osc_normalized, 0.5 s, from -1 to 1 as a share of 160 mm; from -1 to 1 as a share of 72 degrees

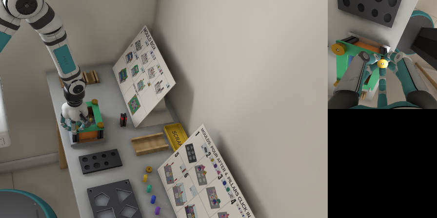R 412 55 104, 0 0 -100, -80 61 -1, 25, tips 0 -20 147, 19 -6 148, 13 17 147, -12 16 147, -19 -6 147. Base. Camera 204 -952 1335, 36 60 -72, 92 -36 15

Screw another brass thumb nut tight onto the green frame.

[-0.003, -0.001, 0.000, 0.005, -0.001, -0.760, 0.91, 0.000, 0.082, -0.055, -0.116, 0.036, -0.082, -0.068, -0.097, -0.074, 0.070, -0.101, -0.075, 0.116, 0.030, -0.079, 0.000, 0.000, 0.000]
